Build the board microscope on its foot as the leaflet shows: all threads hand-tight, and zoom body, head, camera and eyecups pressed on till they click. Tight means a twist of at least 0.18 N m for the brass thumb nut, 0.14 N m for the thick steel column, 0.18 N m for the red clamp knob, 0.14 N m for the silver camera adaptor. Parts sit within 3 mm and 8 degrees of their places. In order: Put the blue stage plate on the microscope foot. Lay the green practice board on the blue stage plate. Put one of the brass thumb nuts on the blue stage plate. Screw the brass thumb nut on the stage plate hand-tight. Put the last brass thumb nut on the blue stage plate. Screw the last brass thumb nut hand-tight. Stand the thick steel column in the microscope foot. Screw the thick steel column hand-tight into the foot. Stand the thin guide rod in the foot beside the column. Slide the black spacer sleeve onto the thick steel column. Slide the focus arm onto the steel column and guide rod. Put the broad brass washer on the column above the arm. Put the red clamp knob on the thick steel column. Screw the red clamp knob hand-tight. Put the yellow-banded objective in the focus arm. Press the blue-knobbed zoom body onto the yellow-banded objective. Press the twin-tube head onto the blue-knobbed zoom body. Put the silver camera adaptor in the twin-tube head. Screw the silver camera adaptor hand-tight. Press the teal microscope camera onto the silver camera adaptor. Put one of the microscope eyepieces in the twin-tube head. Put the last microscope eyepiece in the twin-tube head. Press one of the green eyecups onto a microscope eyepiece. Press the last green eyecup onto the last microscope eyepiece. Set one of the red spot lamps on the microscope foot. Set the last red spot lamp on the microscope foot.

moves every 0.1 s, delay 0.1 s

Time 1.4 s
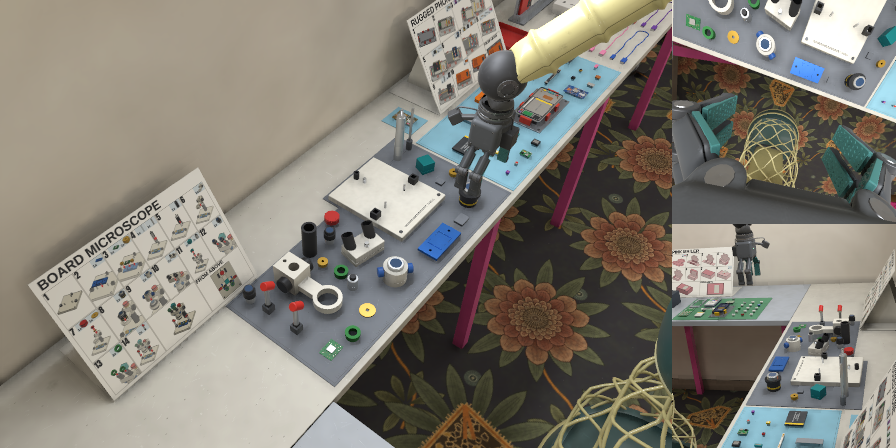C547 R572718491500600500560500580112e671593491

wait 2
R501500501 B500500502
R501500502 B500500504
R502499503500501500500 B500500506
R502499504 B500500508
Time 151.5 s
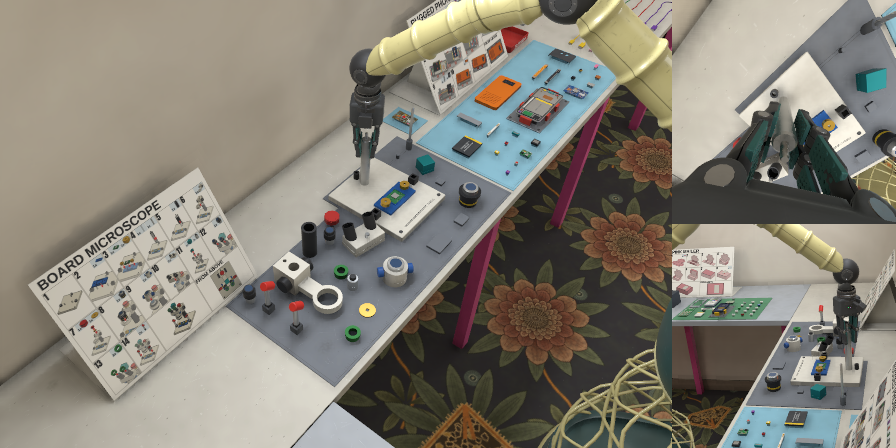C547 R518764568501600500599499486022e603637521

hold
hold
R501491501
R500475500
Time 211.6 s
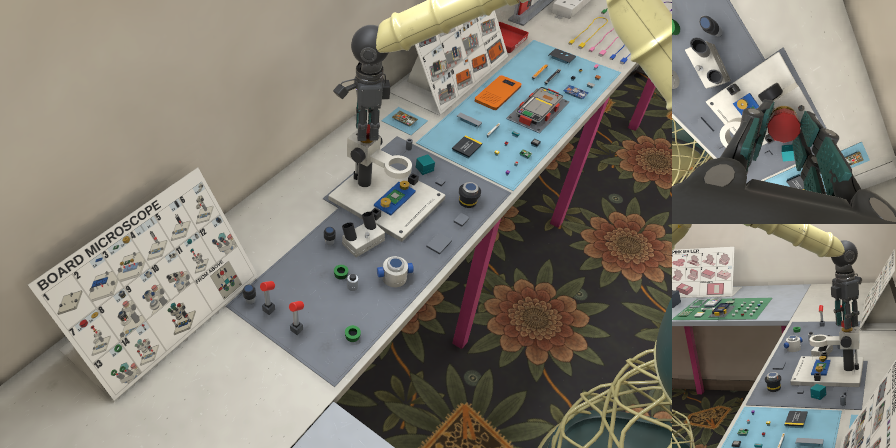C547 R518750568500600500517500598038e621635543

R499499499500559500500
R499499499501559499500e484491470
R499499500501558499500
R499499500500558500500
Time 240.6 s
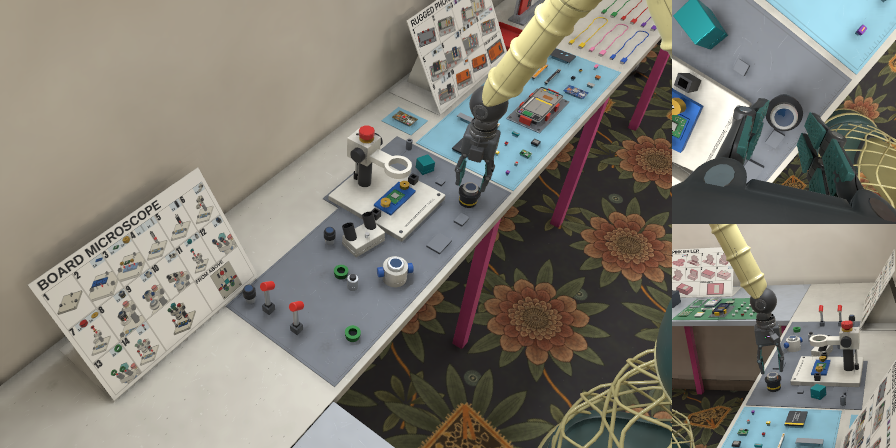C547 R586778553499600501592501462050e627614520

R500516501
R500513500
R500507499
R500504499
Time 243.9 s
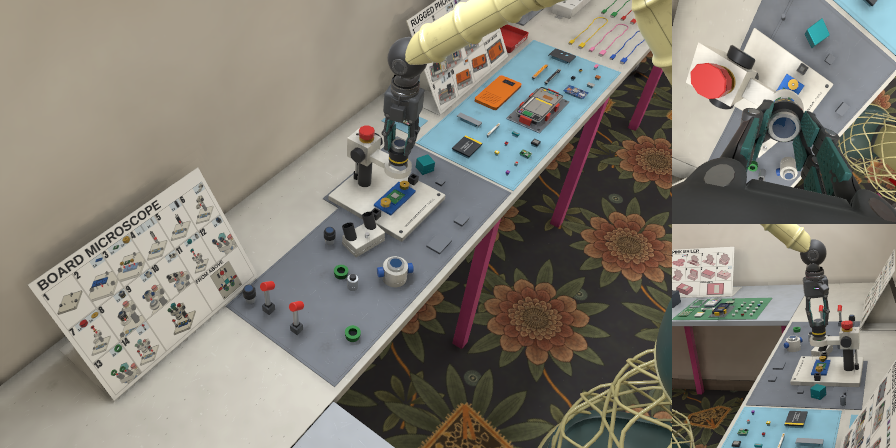C547 R537748552500600501591501459038e618614504

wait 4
R500501499
R500503499
R500504499501500500500
R500505500
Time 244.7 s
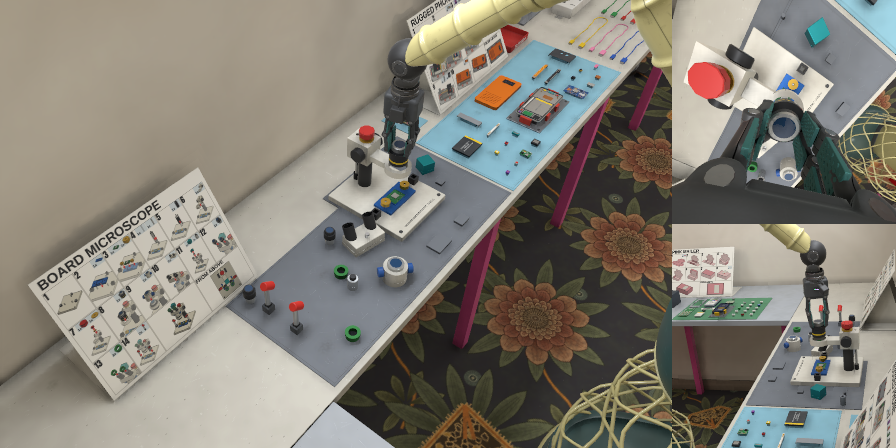C547 R537749552500600501591501459038e617615504

R501505500
R501505500
R500504500
R500504499
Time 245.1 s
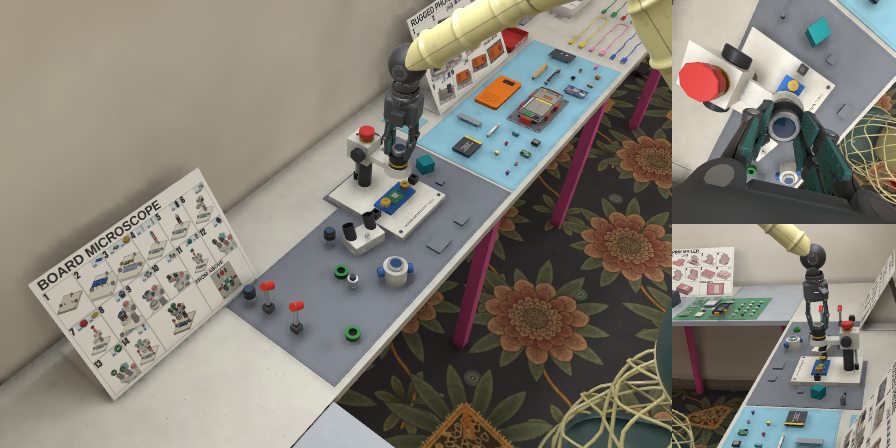C547 R537751552500600501591501459038e616616504

R500505499
R500505500
R500505500
R500505500
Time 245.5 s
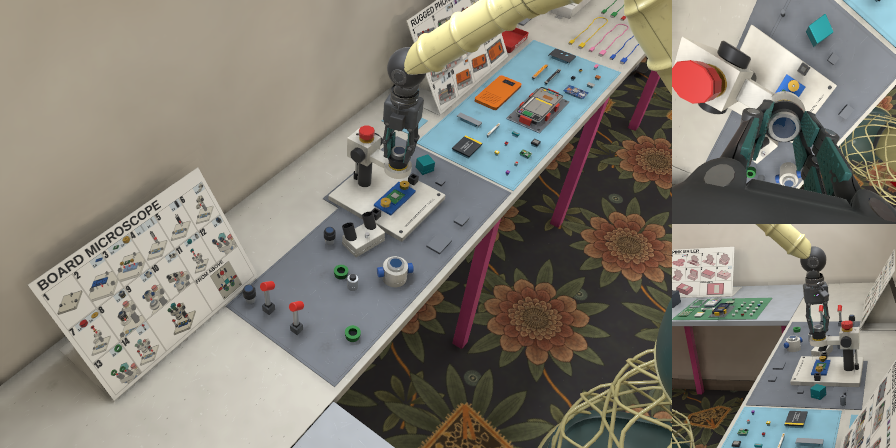C547 R537754552500600501591501459038e615617505

R500505500
R500505500
R500505499
R500505499
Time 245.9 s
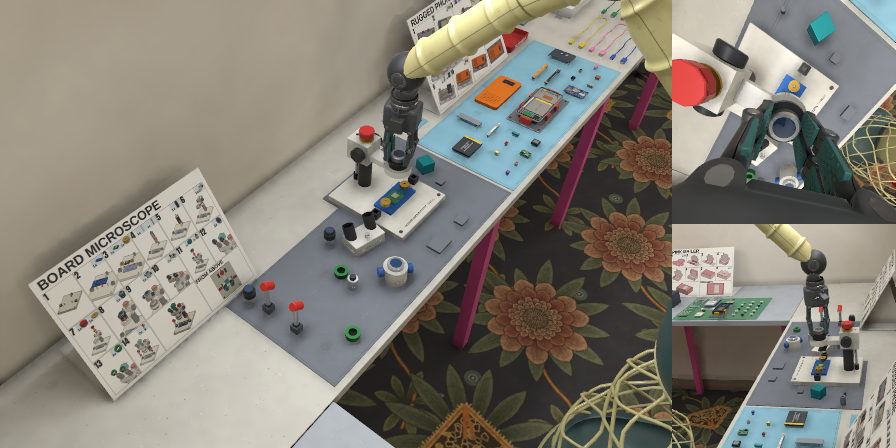C547 R537757552500600501591501459038e613618505

R500504500
R501504500
R501504500
R500504499
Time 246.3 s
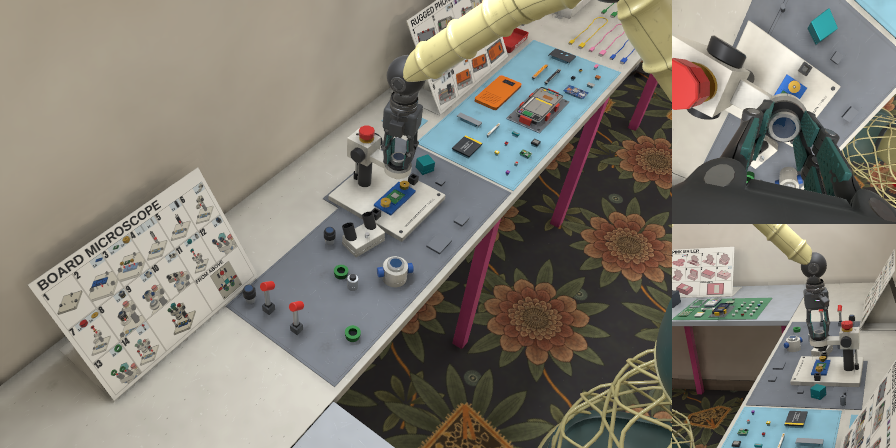C547 R537759552499600501591501459038e613619506

R500502499
hold
R500500500
hold
R500501500500500500515
R500500500500500500508
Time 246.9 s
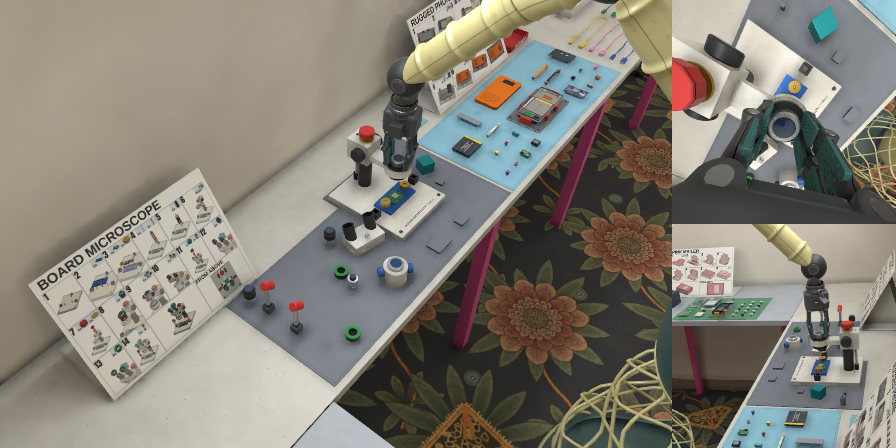C547 R537759552500600501591501459038e612620506

hold
hold
R500497499
R500489499
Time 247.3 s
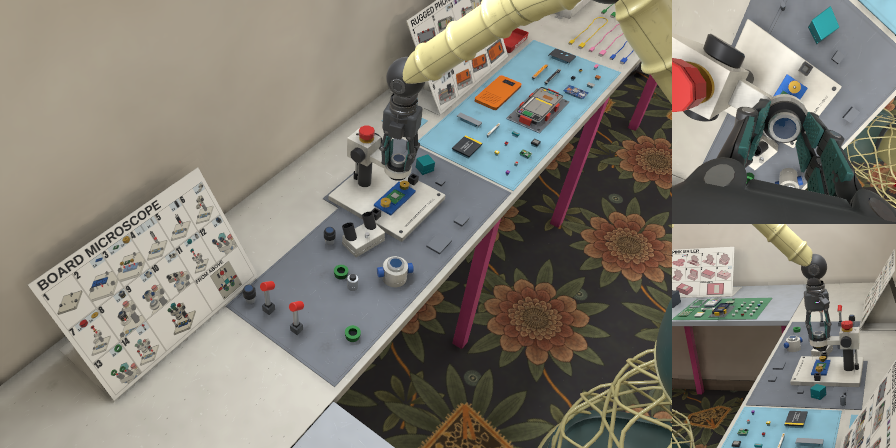C547 R537759552500600501591501459046e612620506

R500482497500498500500
R500480489500490500500
R499483479500480500500
R498491470500471500500e514490504
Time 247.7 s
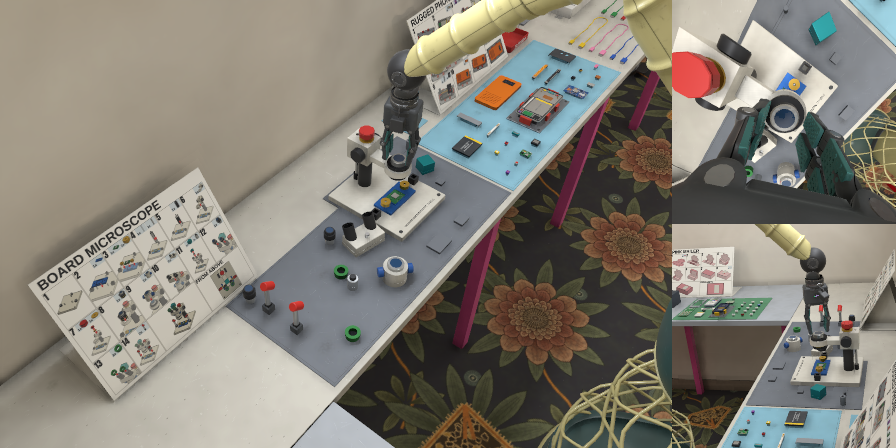C547 R537753549499600501595501469046e617615505

R498499464500465500522e511494507
R497508463500463500500e505499508
R497513462500462499500e501503508
R497516462500463499500
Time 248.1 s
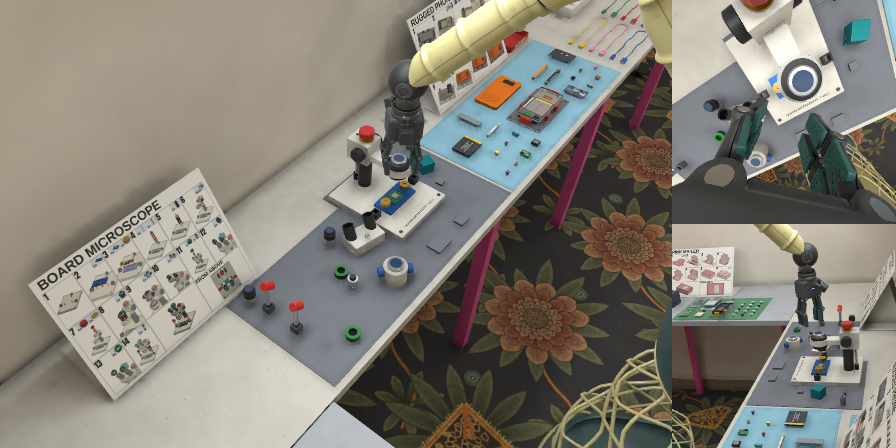C547 R536753534499600502598500521067e619614507

R498516462499463500500
R498515463499463500500
R498516463500463500500
R497517462500463500500
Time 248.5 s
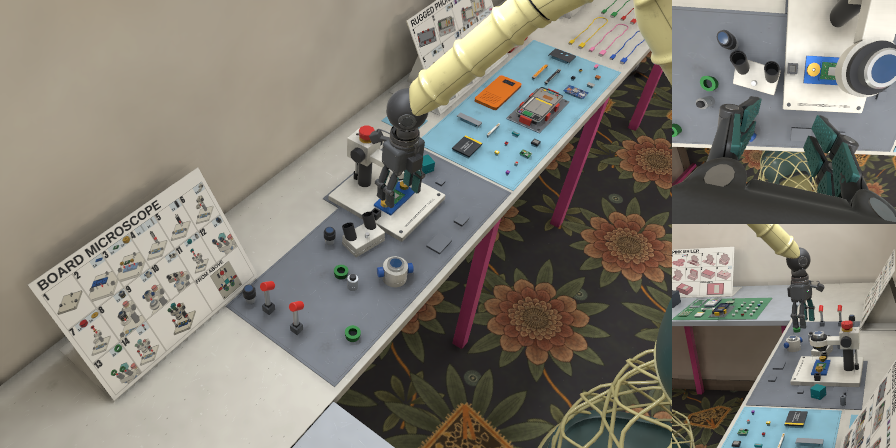C547 R535761518499600501571499571068e617617510

R497516462499463500500e491511510
R498516462499463500500e491513510
R499516464500465500500e489513507
R498514468500469500500e489512504
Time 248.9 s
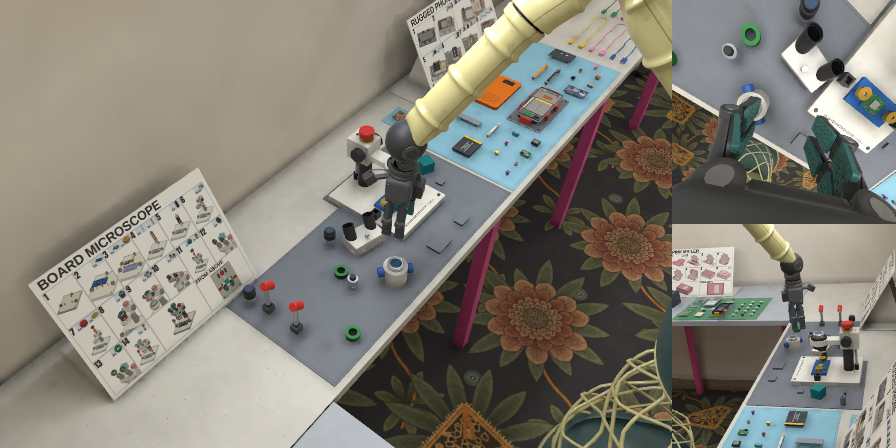C547 R534768501499600501522499598068e613622512

R498512473499474500500
R499513481499480500500
R500514488500487500500
R500514494500494500500
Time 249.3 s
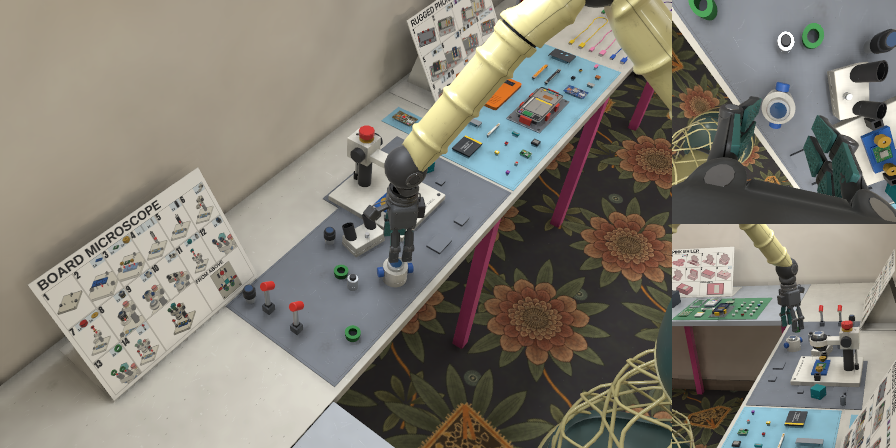C547 R533774491499600501486499599068e608626512

R500512496
R500508499
R500505500
hold
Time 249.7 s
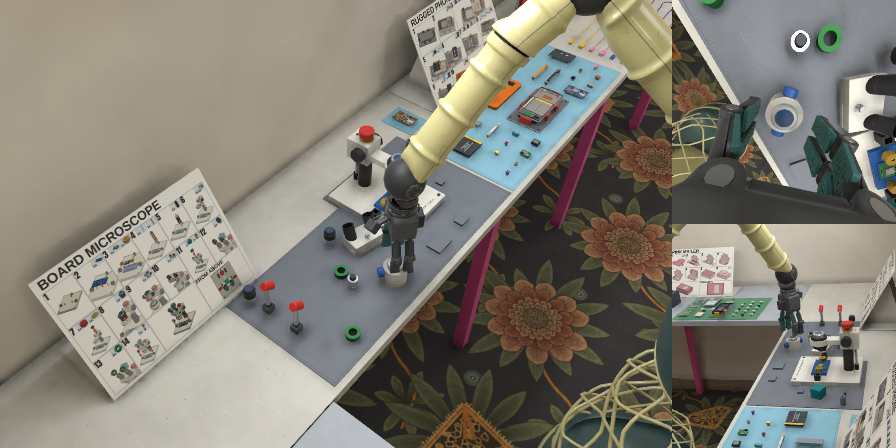C547 R533779490499600501483499599068e606629512

hold
hold
hold
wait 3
R500505500
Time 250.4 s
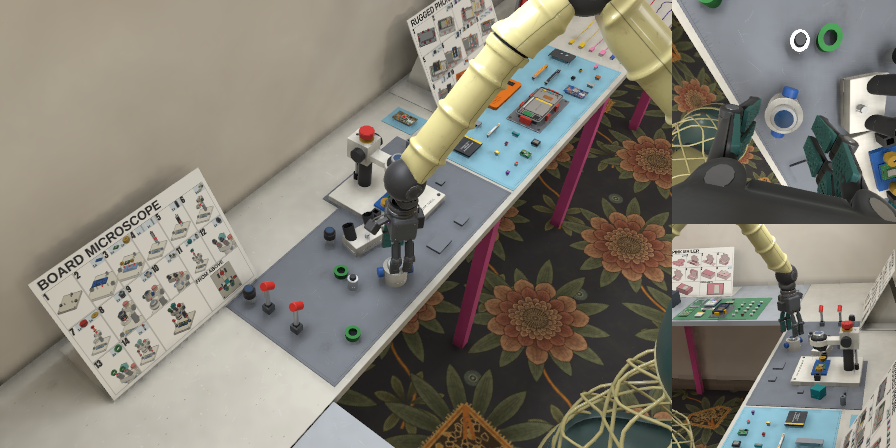C547 R533779490499600501483499599068e606629512

R500512500
R500519500
R499522500500499500500
R500519500
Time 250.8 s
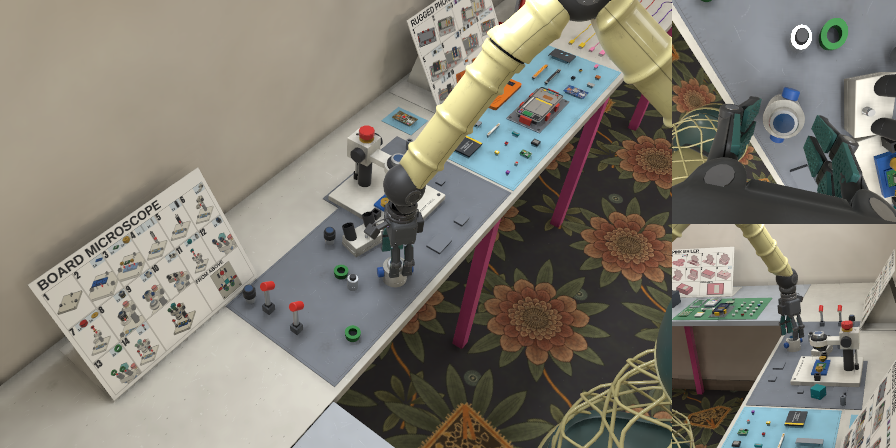C547 R533785490500600501483499599068e602633511

R500515499
R500510499
R500506499
hold
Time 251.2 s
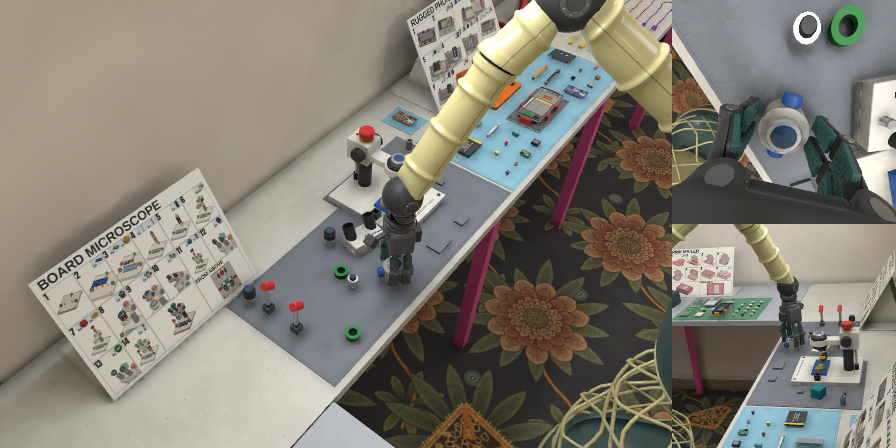C547 R533791490499600501482499598068e599636510

hold
R500499500500500500479
hold
hold
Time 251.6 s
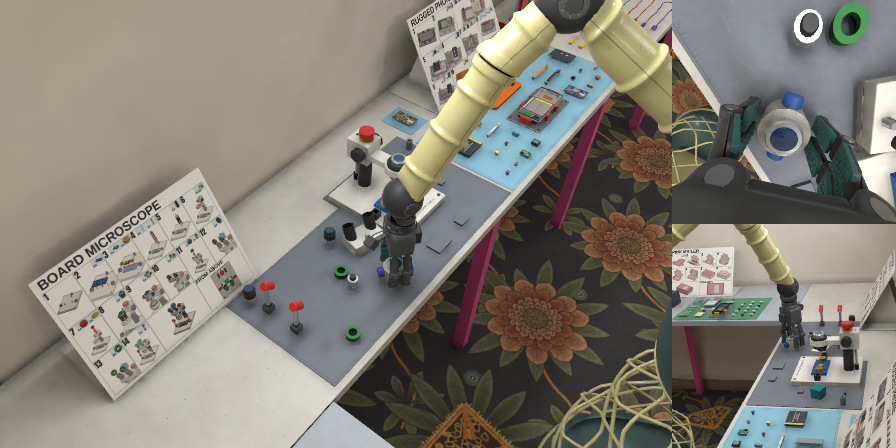C547 R533791490499600501482499598064e599636510

hold
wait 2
R500497500
R501491502e506496506
R501474512500496500500
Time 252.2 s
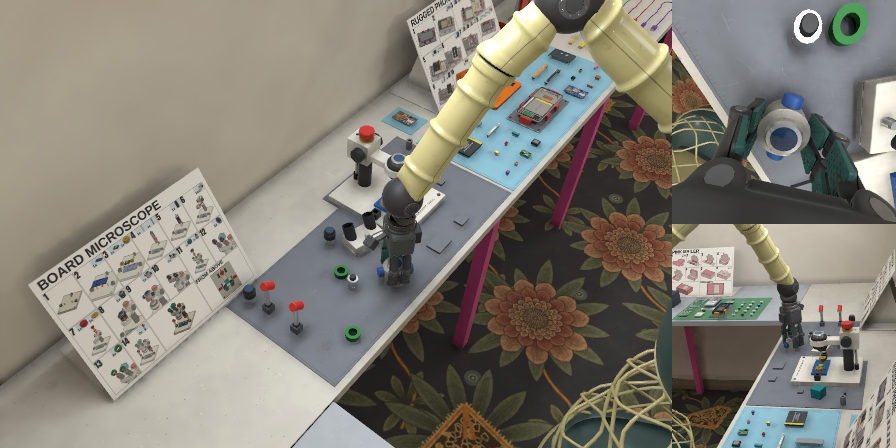C547 R533791490500600501482499598056e600635511

R502459524500492500500
R502454536500489500500
R503458543500486500500
R502462547500485500500
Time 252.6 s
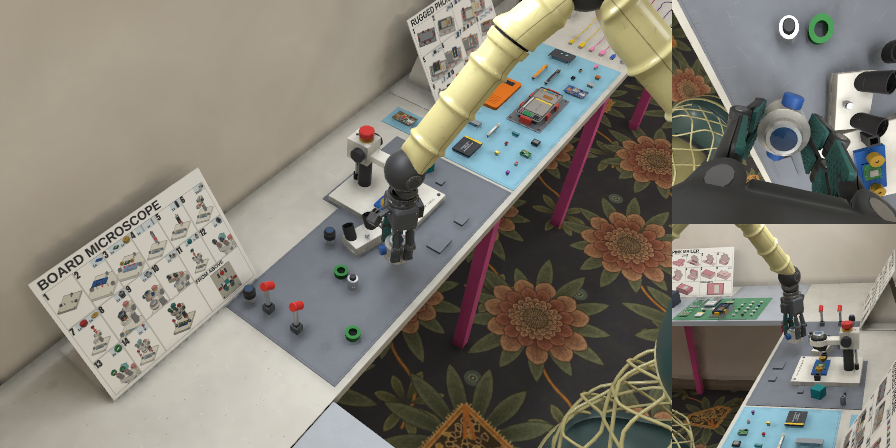C547 R534775502499600501469499595056e614628526

R503463548500485500500e537498543
R503462547500485500500e536500540
R503462547501485500500e535501535
R502462547501485500500
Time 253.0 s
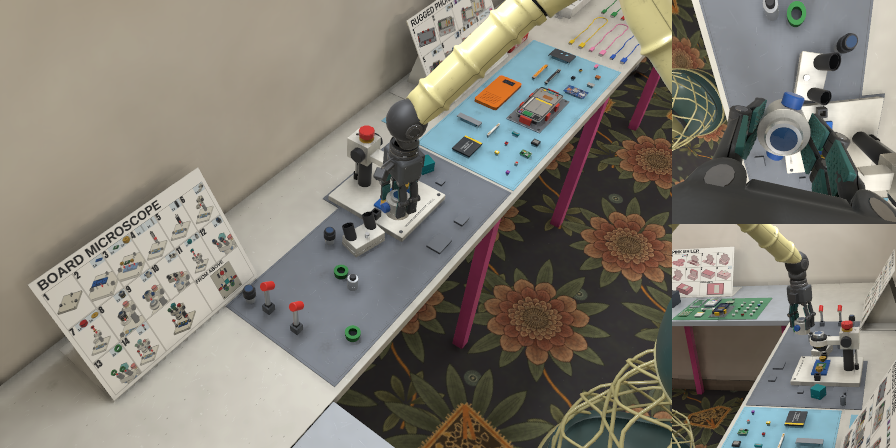C547 R535759522499600500449499586056e630628543

R503465546501485500500
R503472544500485499500
R502481540500486499500
R501491534501488500500
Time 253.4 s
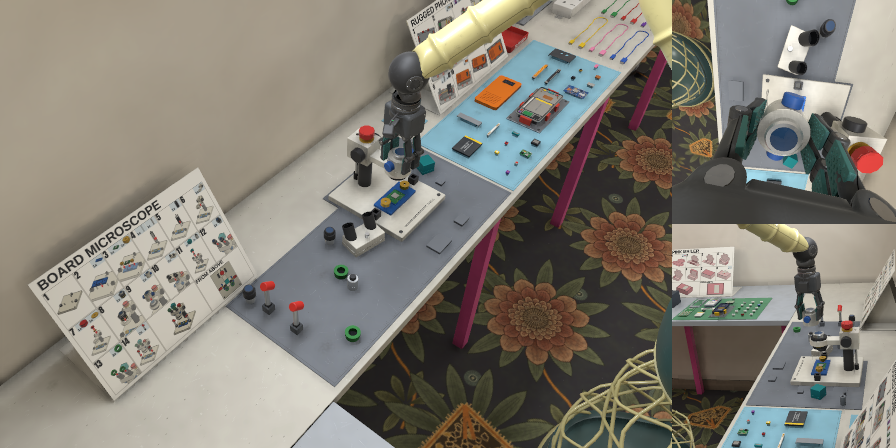C547 R536745542499600500431500572056e642630555

R501499526501491500500e509511516
R501505515501495500500e503510511
R500509507e499506505
R500509502e497503501
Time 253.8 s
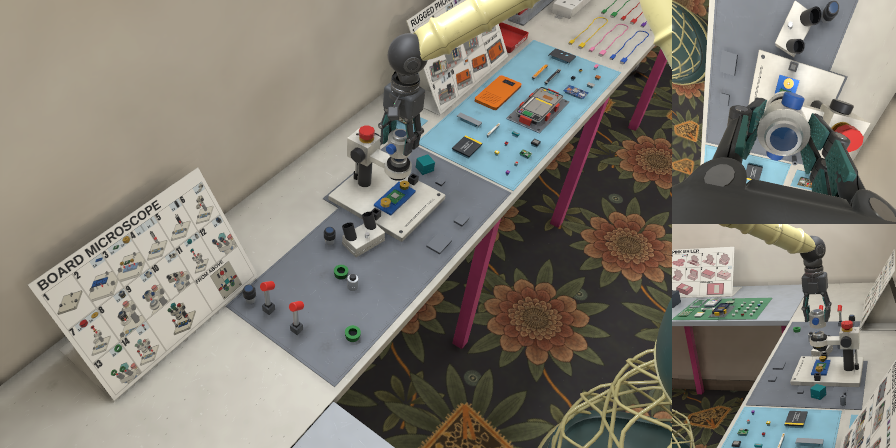C547 R537746552499600501423499564056e644634559

R500505500e498502500
Re499501500
R501499499
hold
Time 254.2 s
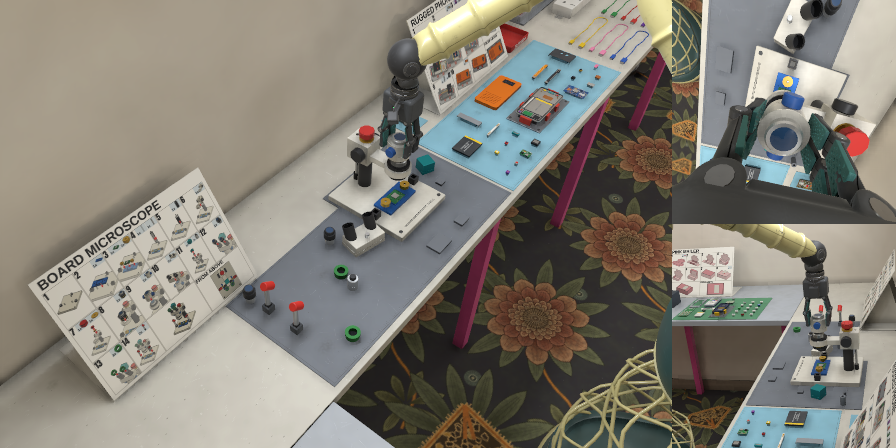C547 R537749552499600501423499564056e643635560

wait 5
R500498499
hold
hold
hold
R501501498500499500500
R501503498
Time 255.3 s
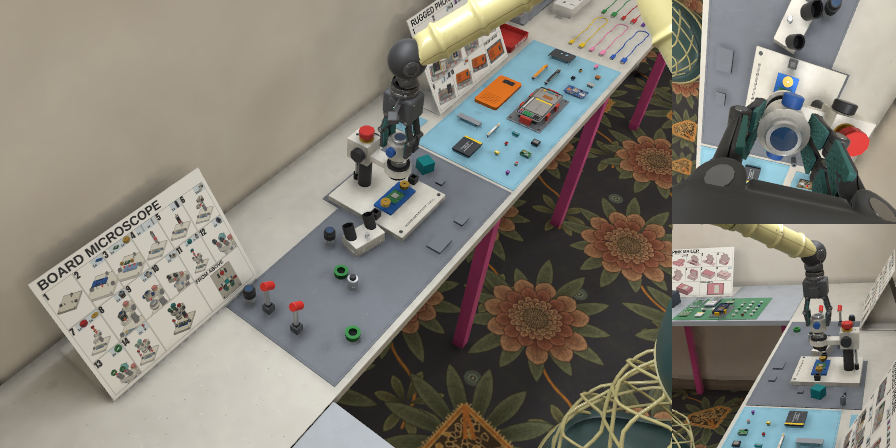C547 R537749552499600501423499564056e643635560

R501504499
R501504500
R501504499
R500504499
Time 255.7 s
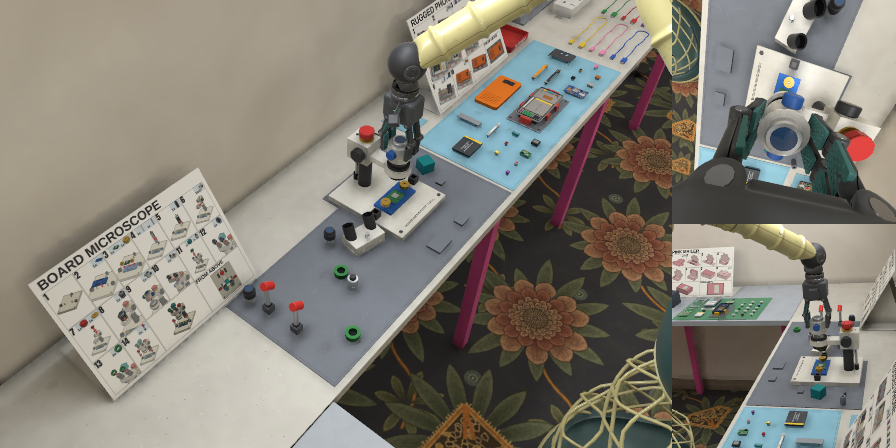C547 R537751552499600501423499563056e642636560

R500504499
R500504499
R500505500
R500505500
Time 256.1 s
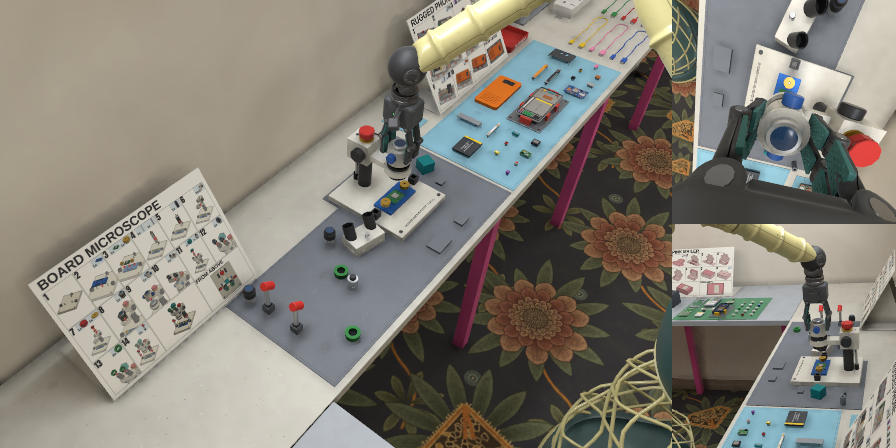C547 R537753552499600501423499563056e641637560

R501504499
R501504499
R501506499
R500509499
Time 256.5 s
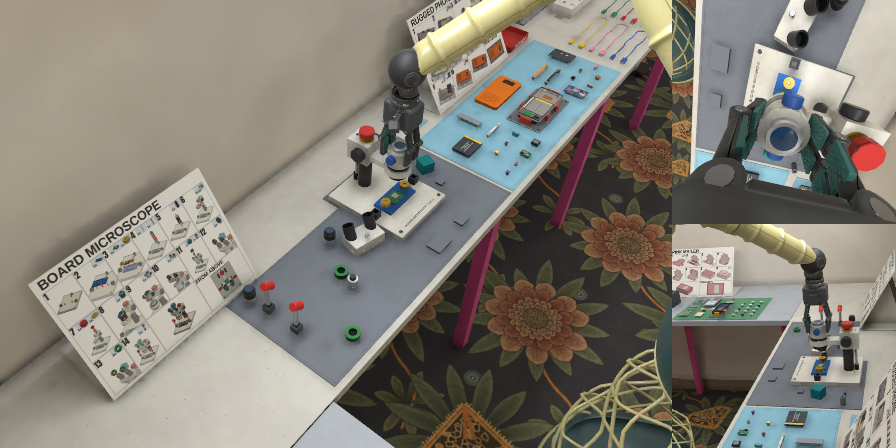C547 R537755552499600501423499563056e641637560

R500499499
hold
hold
hold
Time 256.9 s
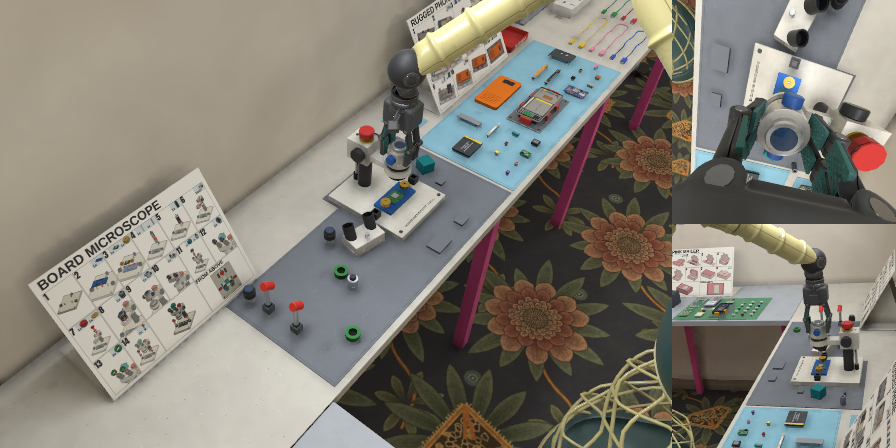C547 R537755552499600501423499564056e641637560

hold
hold
R500500498500499500515
R500500498500499500509
hold
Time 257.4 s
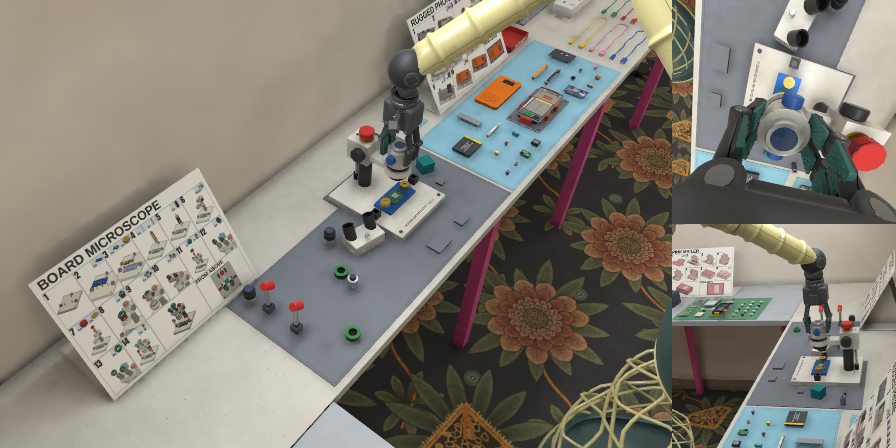C547 R537755552499600501422499563062e641637560

hold
R500494500
R500477500
R498463496500496500500
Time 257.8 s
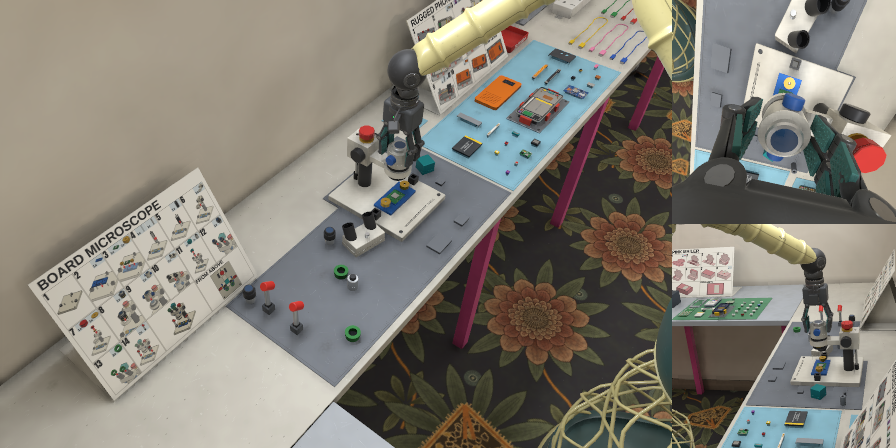C547 R537753552499600501422499563065e642635559

R492466484500484500500
R485480472500472500540e493504499
R480495466500465499540e483511499
R479507464500462499538e477514498
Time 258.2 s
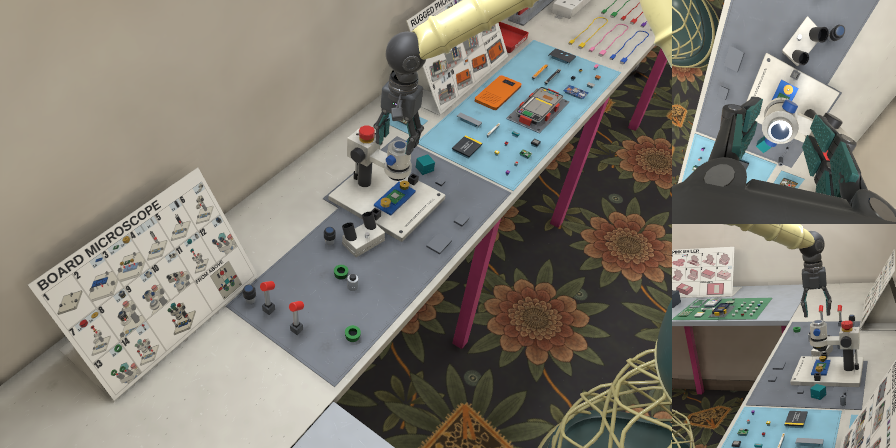C547 R533741543499600501407499538076e640635558

R479518463500461500500e472518496
R480529464500462500500e470522496
R481541467500465500500
R483548471499469501500
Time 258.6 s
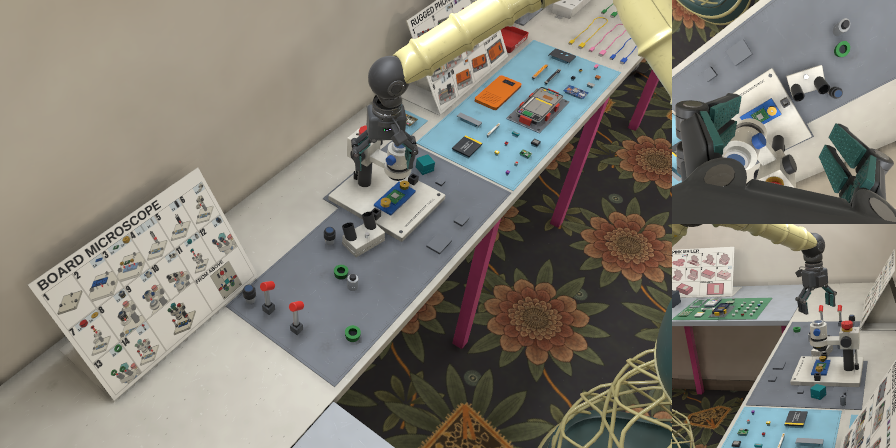C547 R524751528500600501402500481106e627644556

R486545475499473501500
R489538479500478501500
R492531484500484501500e481521497
R495526490500489501500
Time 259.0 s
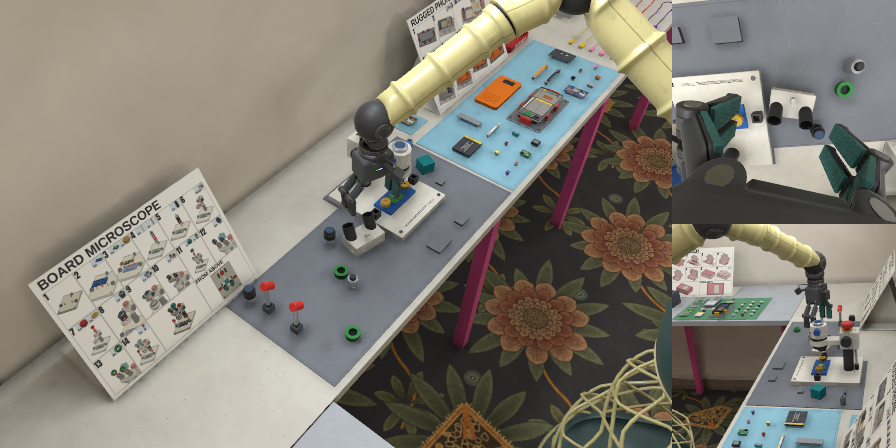C547 R518769518500600501416501446106e616654553

R497520496
R499515498499499500500
R500509499
R501505499
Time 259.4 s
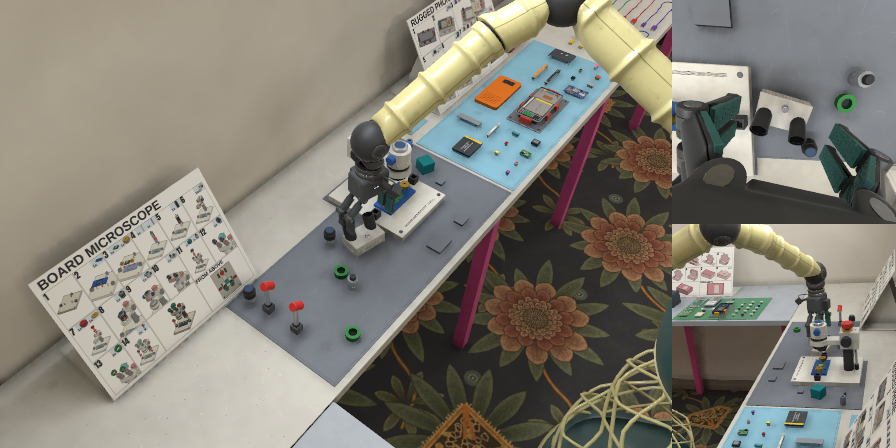C547 R517777516500600500420500440106e613658553

hold
hold
hold
hold
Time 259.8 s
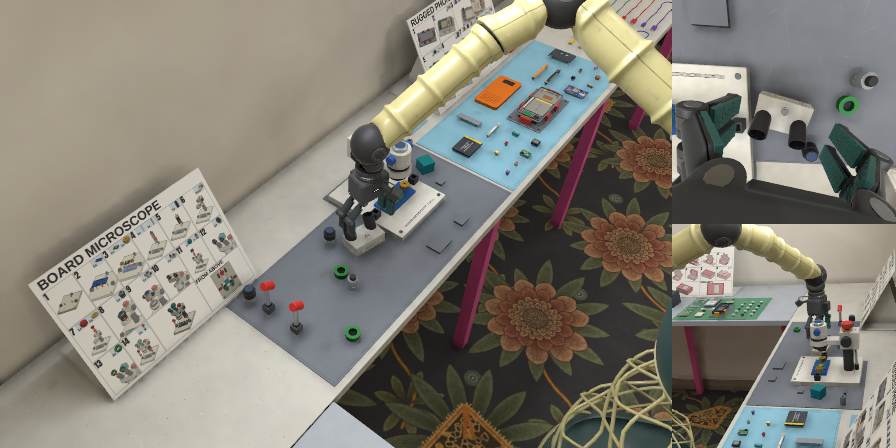C547 R517778516500600500420500440106e613658553

R500500500
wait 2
R499504500
R499510500
R500516500
R500520500
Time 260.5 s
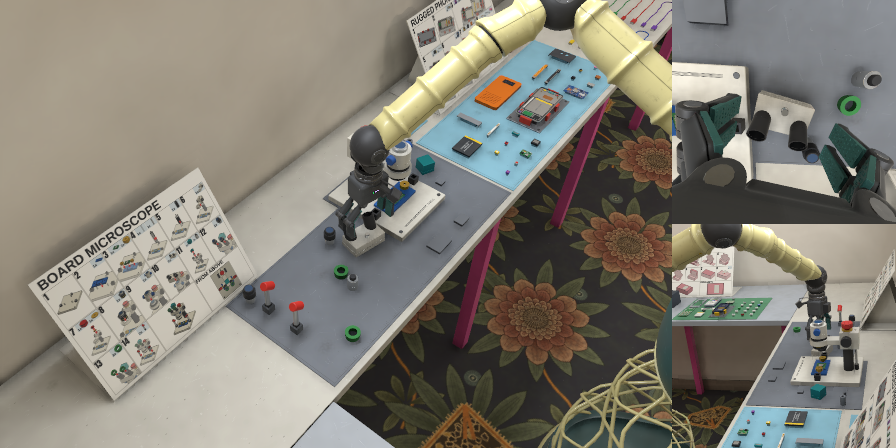C547 R516781516500600500420500440106e611660553

R500521500
R500520500e494511500
R501517500e495510501
R501514500e496508500
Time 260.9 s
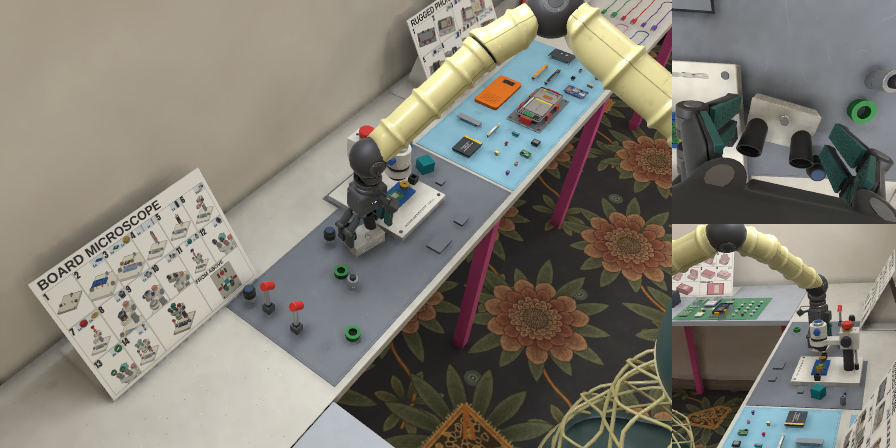C547 R516790516500600500420500440106e608665552

R500508500e497505500
R500505499e499503500
Re499501500
hold
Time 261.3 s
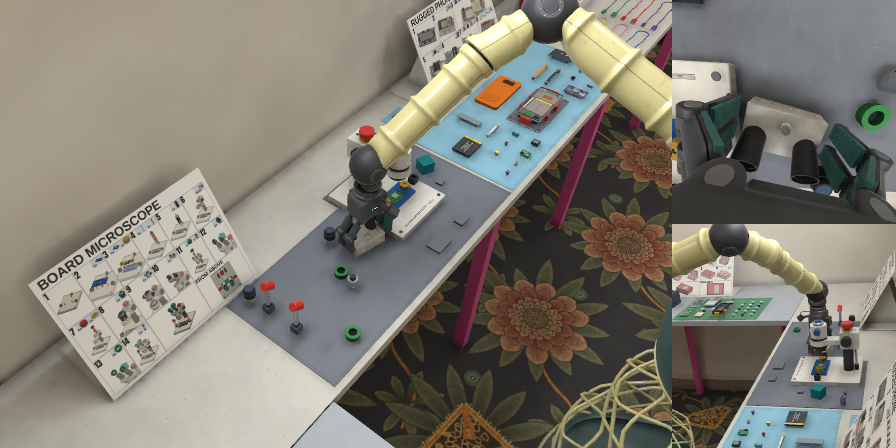C547 R516794516500600500420500440106e608666552

hold
R500500500500500500477
hold
hold
